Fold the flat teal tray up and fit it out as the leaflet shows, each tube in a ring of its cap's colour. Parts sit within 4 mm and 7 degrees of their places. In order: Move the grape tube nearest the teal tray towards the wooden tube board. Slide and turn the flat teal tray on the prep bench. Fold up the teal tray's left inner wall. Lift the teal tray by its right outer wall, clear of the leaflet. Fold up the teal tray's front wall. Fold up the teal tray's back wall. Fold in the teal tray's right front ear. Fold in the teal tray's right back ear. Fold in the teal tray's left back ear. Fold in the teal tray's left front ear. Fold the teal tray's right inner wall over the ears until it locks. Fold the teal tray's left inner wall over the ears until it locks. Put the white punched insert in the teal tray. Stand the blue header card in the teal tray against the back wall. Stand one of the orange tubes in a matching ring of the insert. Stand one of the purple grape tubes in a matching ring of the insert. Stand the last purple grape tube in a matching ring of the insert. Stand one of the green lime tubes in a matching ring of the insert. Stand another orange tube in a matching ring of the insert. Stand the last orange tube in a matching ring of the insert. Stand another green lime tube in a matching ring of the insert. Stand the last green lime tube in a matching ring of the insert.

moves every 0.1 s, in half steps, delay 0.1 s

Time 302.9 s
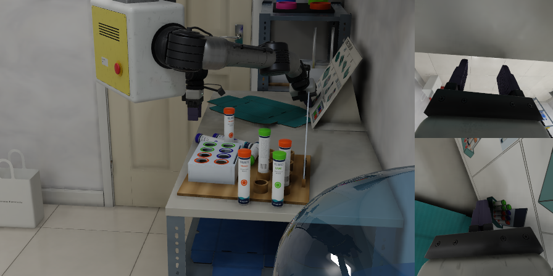C520 R600663796540582541591470471000e554598705 L487669770498599488486488402059e437598833

hold
hold
hold
hold
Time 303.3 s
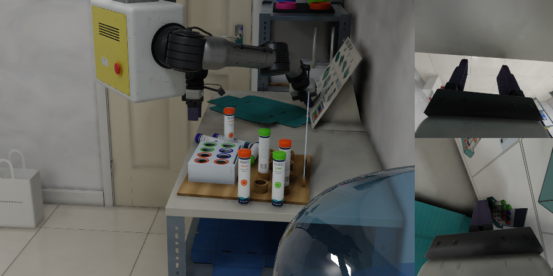C520 R600663796540582541591470471000e554598705 L487669770498599488486488402059e437598833

hold
hold
hold
hold
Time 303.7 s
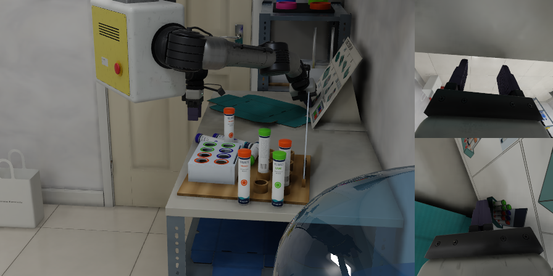C520 R600663796540582541591470471000e554598705 L487669770498599488486488402059e437598833

hold
hold
hold
hold
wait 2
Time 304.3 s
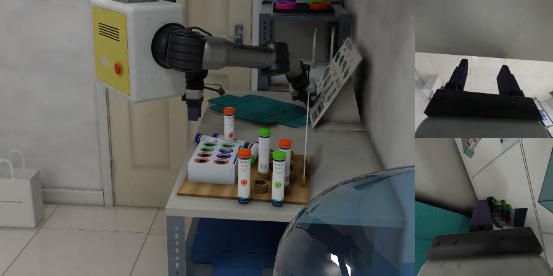C520 R600663796540582541591470471000e554598705 L487669770498599488486488402059e437598833

hold
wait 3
L510480506
L513464517
L522462533501504498500
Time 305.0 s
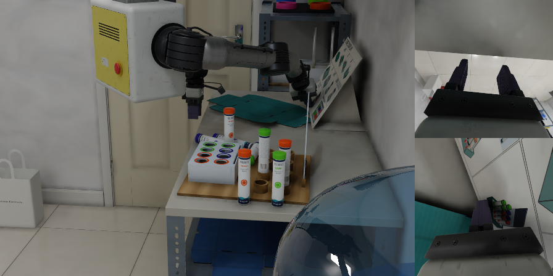C520 R600663796540582541591470471000e554598705 L487665772498599488486488402059e436595834

L533472546500512500500
L545484563500518500500
L556494577500522500500
L560498582500524500500
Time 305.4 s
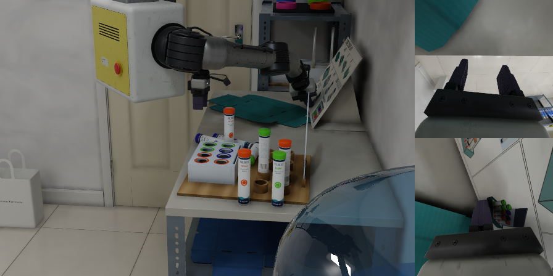C520 R600663796540582541591470471000e554598705 L495662784496599489474488404059e434591835

L561498585501524498500
L561498585501524498500
L561498585501524498500e524486499
L562500583501524498500
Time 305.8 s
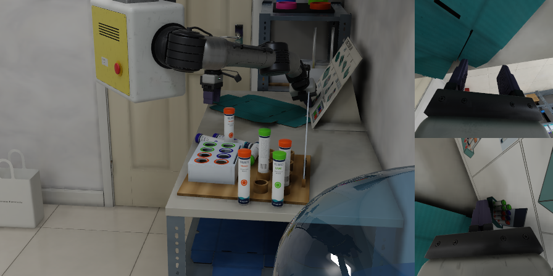C520 R600663796540582541591470471000e554598705 L506662803494599489457488411059e437589835

L562498583501524498500
L561498585500524500500
L561498585500524500500
L562500583501524498500
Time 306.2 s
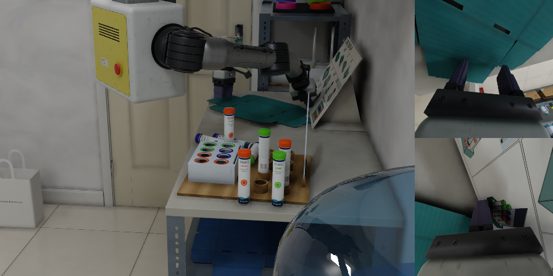C520 R600663796540582541591470471000e554598705 L517661821492599490442488420059e445589833

L560500582501524498500
L556500577501524498500e550502484
L551502567501522498500
L537510546503514499500
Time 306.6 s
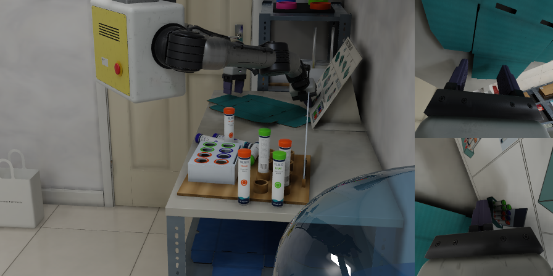C520 R600663796540582541591470471000e554598705 L528662838492599491429488431059e456590830

L524520526503508499500
L513526510
L506528499
L497520489
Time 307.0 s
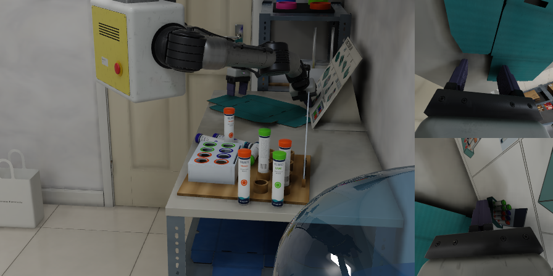C520 R600663796540582541591470471000e554598705 L529667841491599493426488433059e459593828

L492508483
L487506480
L485506479
L484508476
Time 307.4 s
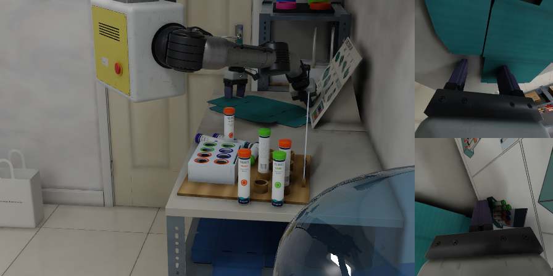C520 R600663796540582541591470471000e554598705 L526668838493600494426490433060e455593830

L484508476
L485510479
L488510481497498505500
L490510482497496505500
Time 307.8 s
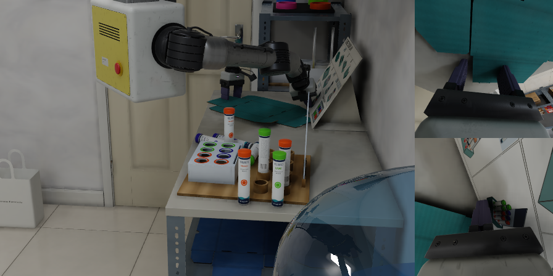C520 R600663796540582541591470470000e554598705 L523668835493600494427491432061e451593831

L490510482e494496501
L487510483497498505500
L487510483497496505500
L486510482
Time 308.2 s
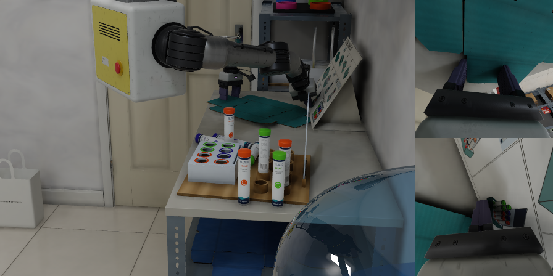C520 R600663796540582541591470470000e554598705 L522668833494600494429491430063e449592832

L485510479497498505507
L483510478497498505500
L481510477494498506500
L481510477494498506500
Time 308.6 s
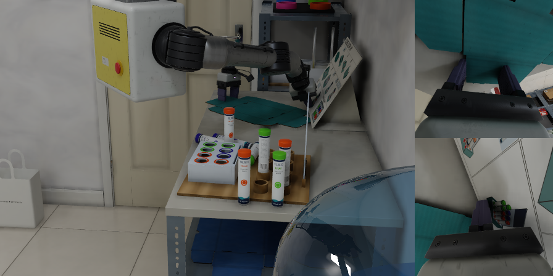C520 R600663796540582541591471470000e554598705 L520668831495600494431492428064e447592832

L481510477496498507500
L480510476496496507500
L481510477
L481510477494498506500
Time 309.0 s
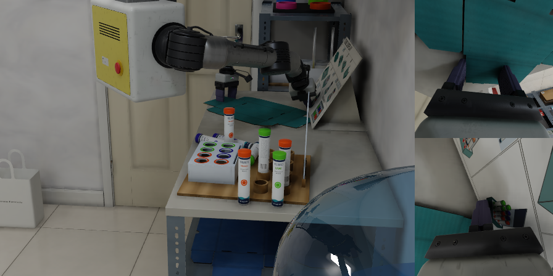C520 R599663795540583540591471470000e554598705 L518668829495600494433492426064e445591833

L480510476494498506500
L480510476494498506500
L480510476496496507500
L480510476
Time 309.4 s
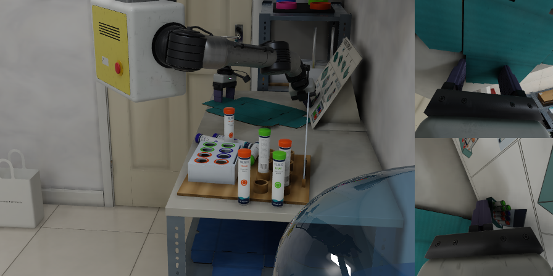C520 R599663795539583540591471470000e554598704 L516668827496600494435493424065e443591833

L481510477493496507500
L481510477
L480510476494496506500
L481510474
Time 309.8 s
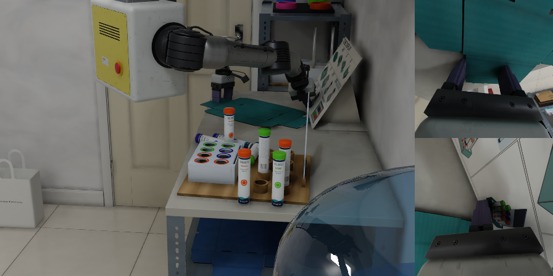C520 R599663795539583540591471470000e554597704 L514668825496600493437492422065e441591834

L480510476496498507500
L481510474495496509500
L481510474493496507500
L481510474
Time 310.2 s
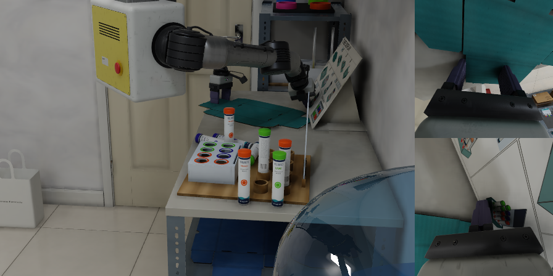C520 R598663795539583540591472470000e554597704 L512668822496600494440492421065e439591834

L481510474494498506500
L481510474494496506500
L481510474494496506500e494498501
L481510474495496509500
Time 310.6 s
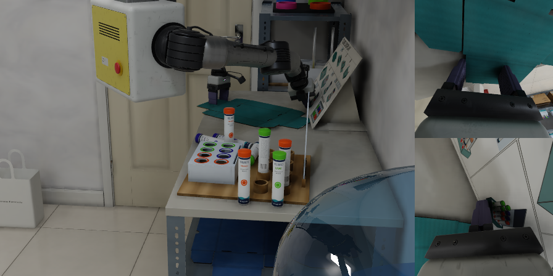C520 R598663795539583540591472470000e554597704 L510668820497600494442493419065e437591834

L482510472
L482510472493496507500
L482510472
L484510476
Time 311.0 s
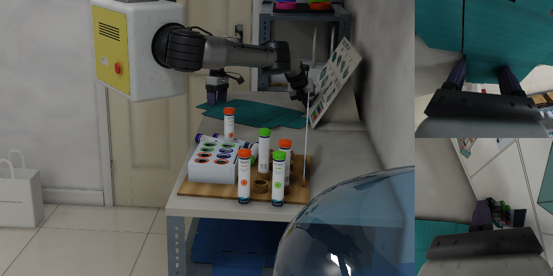C520 R598663795539583539591472470000e554597704 L508668817496600494444493417065e436590835

hold
hold
L491510485494500506500
L492510486
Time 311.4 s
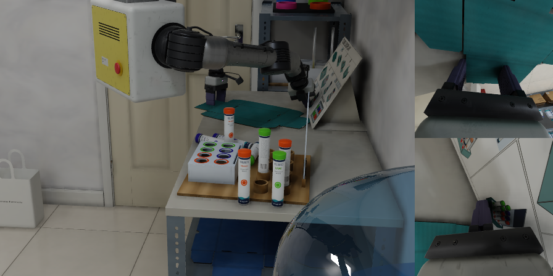C520 R598663795539583540591472470000e554597704 L507668817496600493444492417064e436590835

hold
hold
hold
hold
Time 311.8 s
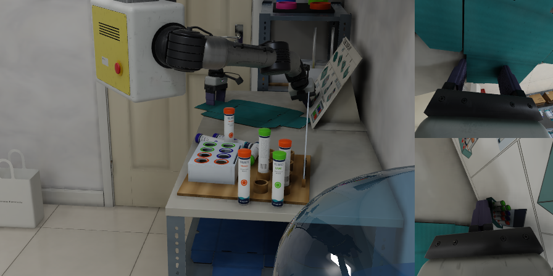C520 R599663796539583540591471470000e554598705 L507668817496600493444492417063e436590835

hold
hold
hold
hold
hold
